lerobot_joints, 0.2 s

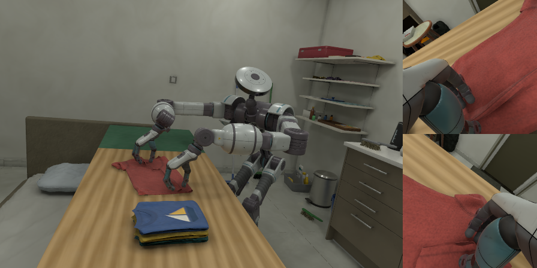R joints 124 40 -88 95 57 -89 87, 865 -187 37, -8 6 -100, 84 -53 -10, 35, tips 21 30 153, 30 86 154, 6 85 154. L joints 125 37 -89 78 80 -60 17, 934 147 34, -10 5 -99, -89 44 11, 35, tips 22 -30 153, 30 -85 154, 6 -85 154. Torso joints 275. Base. Camera 1770 971 551, -74 -64 -22, -67 74 11
{"right_j1.pos": 123.6, "right_j2.pos": 40.4, "right_j3.pos": -87.6, "right_j4.pos": 94.7, "right_j5.pos": 56.7, "right_j6.pos": -88.6, "right_j7.pos": 86.6, "right_grip.pos": 29, "right_thumb_x.pos": 21.4, "right_thumb_y.pos": 30.4, "right_thumb_z.pos": 153.2, "right_index_x.pos": 29.8, "right_index_y.pos": 85.5, "right_index_z.pos": 154.4, "right_middle_x.pos": 6.0, "right_middle_y.pos": 85.5, "right_middle_z.pos": 154.3, "left_j1.pos": 124.8, "left_j2.pos": 36.7, "left_j3.pos": -89.2, "left_j4.pos": 77.5, "left_j5.pos": 80.5, "left_j6.pos": -59.9, "left_j7.pos": 16.5, "left_grip.pos": 29, "left_thumb_x.pos": 21.7, "left_thumb_y.pos": -30.2, "left_thumb_z.pos": 152.8, "left_index_x.pos": 30.0, "left_index_y.pos": -85.4, "left_index_z.pos": 154.4, "left_middle_x.pos": 5.8, "left_middle_y.pos": -85.4, "left_middle_z.pos": 154.3, "t1.pos": 275.1, "forward.pos": 0.0, "left.pos": 0.0, "turn_left.pos": 0.0}

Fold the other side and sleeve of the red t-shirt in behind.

{"right_j1.pos": 123.9, "right_j2.pos": 40.3, "right_j3.pos": -87.5, "right_j4.pos": 94.7, "right_j5.pos": 56.4, "right_j6.pos": -88.7, "right_j7.pos": 86.0, "right_grip.pos": 29, "right_thumb_x.pos": 21.4, "right_thumb_y.pos": 30.6, "right_thumb_z.pos": 153.2, "right_index_x.pos": 29.8, "right_index_y.pos": 85.4, "right_index_z.pos": 154.4, "right_middle_x.pos": 6.0, "right_middle_y.pos": 85.6, "right_middle_z.pos": 154.2, "left_j1.pos": 123.8, "left_j2.pos": 38.4, "left_j3.pos": -88.7, "left_j4.pos": 80.0, "left_j5.pos": 77.8, "left_j6.pos": -56.1, "left_j7.pos": 18.2, "left_grip.pos": 29, "left_thumb_x.pos": 21.7, "left_thumb_y.pos": -30.4, "left_thumb_z.pos": 152.8, "left_index_x.pos": 30.0, "left_index_y.pos": -85.3, "left_index_z.pos": 154.4, "left_middle_x.pos": 5.7, "left_middle_y.pos": -85.5, "left_middle_z.pos": 154.2, "t1.pos": 275.1, "forward.pos": -0.1, "left.pos": -0.1, "turn_left.pos": 0.0}
